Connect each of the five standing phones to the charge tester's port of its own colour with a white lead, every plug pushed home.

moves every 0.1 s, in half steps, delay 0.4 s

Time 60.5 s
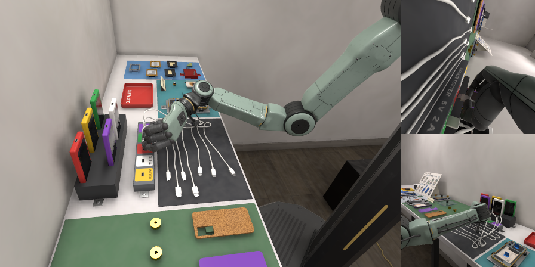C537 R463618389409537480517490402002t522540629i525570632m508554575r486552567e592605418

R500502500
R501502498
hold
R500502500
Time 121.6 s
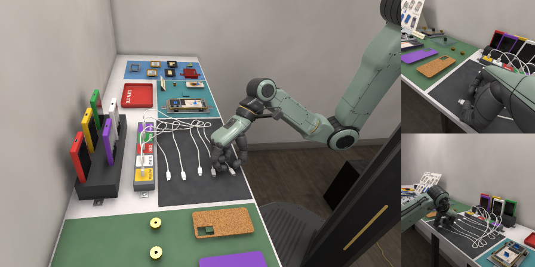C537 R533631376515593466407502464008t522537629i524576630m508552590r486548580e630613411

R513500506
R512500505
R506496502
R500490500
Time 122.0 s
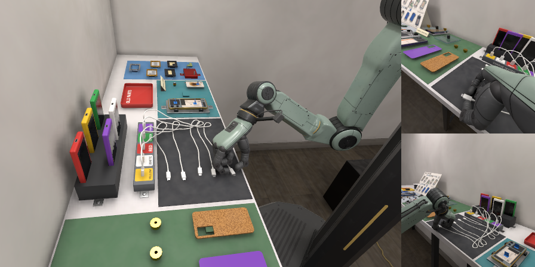C537 R536632377516593467407503463008t522537629i524576630m508552590r486548580e632613411

R496482499
R491478498500502500500
R480476496500510500500
R463478495500520500500
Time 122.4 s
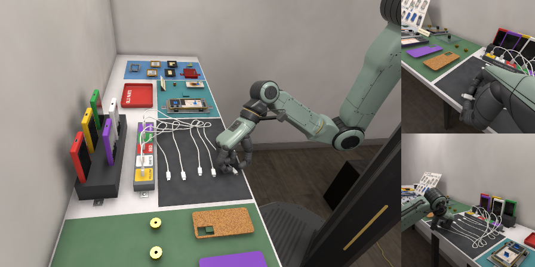C537 R537631378516593467407503463008t522537629i524576630m508552590r486548580e634613411

R443486494500528500500
R433494494500530500500
R445500494499526502500
R464504496499518502500
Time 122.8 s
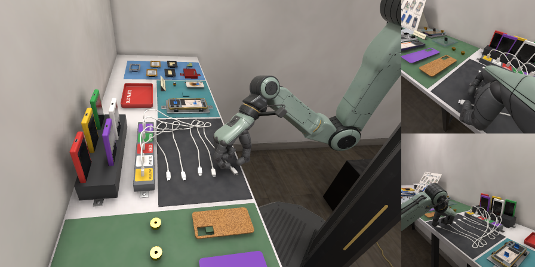C537 R531626377512593465404503473008t522537629i524576630m508552590r486548580e629613411

R483504499500510500500
hold
hold
hold
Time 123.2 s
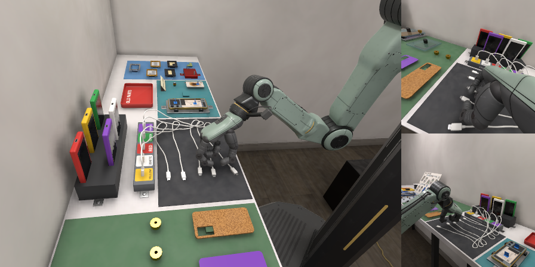C537 R520626376507593463401503488008t522537629i524576630m508552590r486548580e623612411

R503500500500502503500
R503500500500504503500
hold
hold
hold
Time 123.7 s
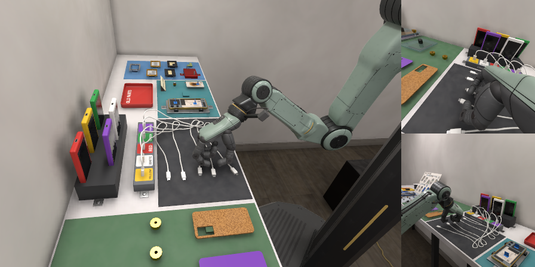C537 R520626376506593463400503490008t522537629i524576630m508552590r486548580e623612411

R499510502
R502522501
R502524501
R502520501498500499500
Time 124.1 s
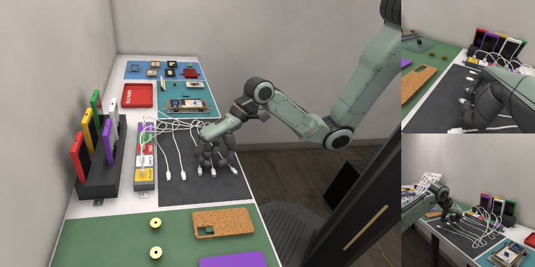C537 R520626376505593463400502492008t522537629i524576630m508552590r486548580e624612411

R504512501
R510504500
R512500502
R510500500
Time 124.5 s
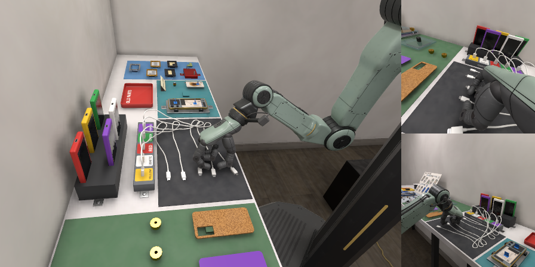C537 R520630376505593463400502492008t522537629i524576630m508552590r486548580e626613411

R507504501
R503508500
R500508500
R500506500
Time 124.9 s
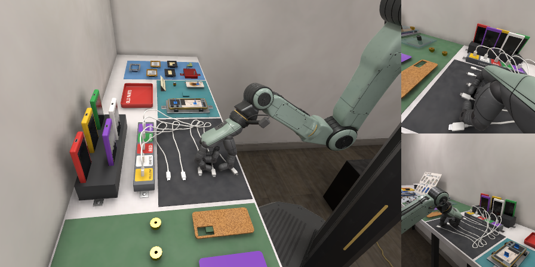C537 R522632376505593462400502492008t522537629i524576630m508552590r486548580e628613411

hold
hold
Rt500501500
Rt500503500
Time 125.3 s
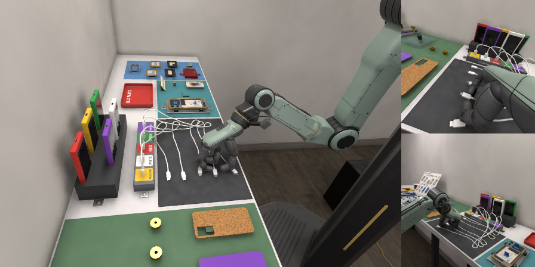C537 R523633376505593462400502492008t522537629i524576630m508552590r486548580e629613411

hold
Rt500503499
hold
Rt499502500
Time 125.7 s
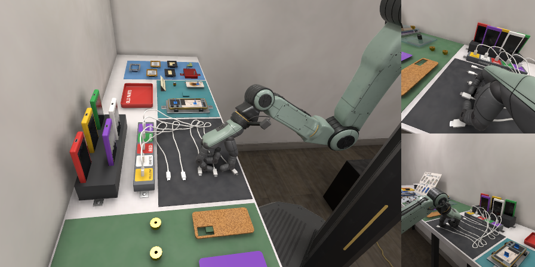C537 R523633376505593463400503492008t523537629i524576630m508552590r486548580e629613411

Rt499502500
Rt499502500
Rt500503500
hold
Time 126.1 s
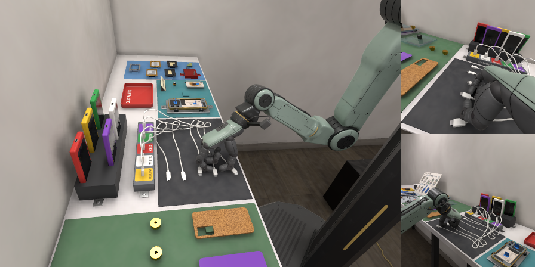C537 R522633376505593463400502492004t523540628i524576630m508552590r486548580e629613411

Rt500502500
Rt500502500
Rt500502500
Rt500502500
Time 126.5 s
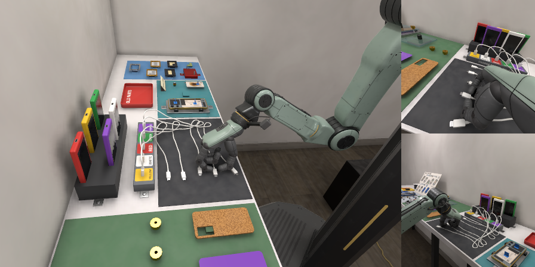C537 R522633376505593462400502492002t522543628i524576630m508552590r486548580e629613411

Rt500502500
Rt500502500
Rt500503500
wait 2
Rt500499500i500499500
Rt500501499i501497499m500500498r500500498
Rt500503497i501495498m500499496r500500496
Ri501495498
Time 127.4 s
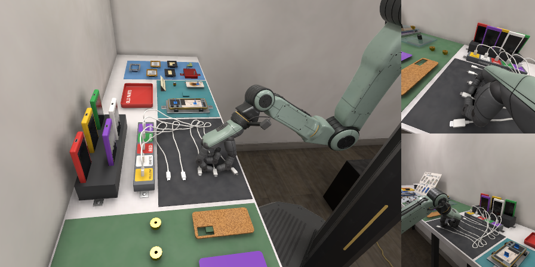C537 R523633376505593462400502492000t523547628i524576630m508552590r486548580e629613411

Rt500504498m500500496r500500496
Rm500500496r500500497
Rm500500496r500500497
Rm500500496r500501497
Rm500500496r500501497
R500500500
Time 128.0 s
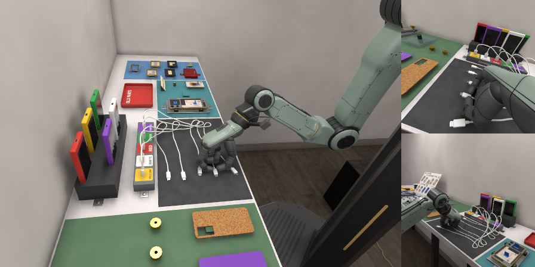C537 R522633376505593462400502492000t522548628i524575630m508552585r486549575e629613411

R500498500m500501497r500501497
R500494500t501503499i500496499r500501497
R500490500t501501500i500498500r500501498
R500484500t501500500i500499500m500501500r500501500
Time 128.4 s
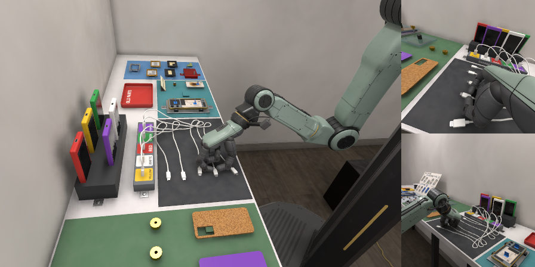C537 R522633376505593462400502492000t522548628i524575630m508552579r486549571e629613411

R500478500m500500502r500500502
R500480500t500501499i500499499r500500503
R500486500m500500502r500499502
R500490500m500500502
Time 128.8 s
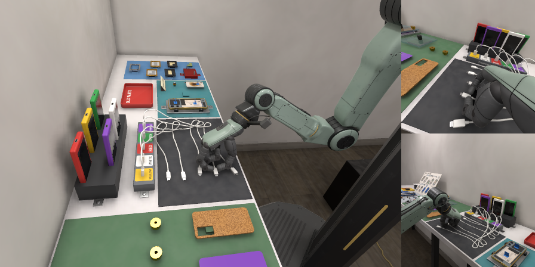C537 R523631376505593462400502492000t523547628i524574630m508553577r486551568e628613411

Rr500500501
Rr500500501
hold
hold
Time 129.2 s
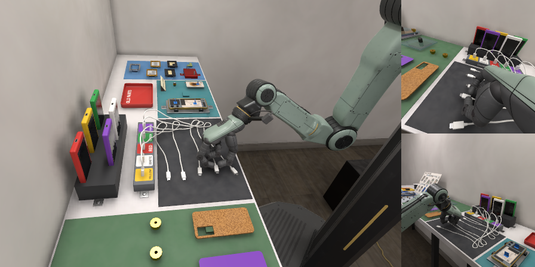C537 R523628376505593463400502492000t523547628i524574630m508553579r486550571e627613411

R497478500502500501500t500503499i500497499m500500499r500500499
R493452502505496504500t500504499m500501497r500501498
R481426508511486515500r500501497
R466408516519476524500t501504498i501496498m500501497r500501497
R448404522526468532500
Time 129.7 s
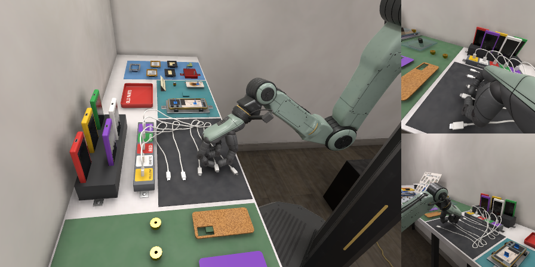C537 R523627376505593463400503492000t523547628i524574630m508553581r486550572e626613411

R432410529529464537500
R421422533531462538500t500505497i500495498m500500499
R416432537532460539500t501506497i501494498
R413440537533460542500t500507496i501493497
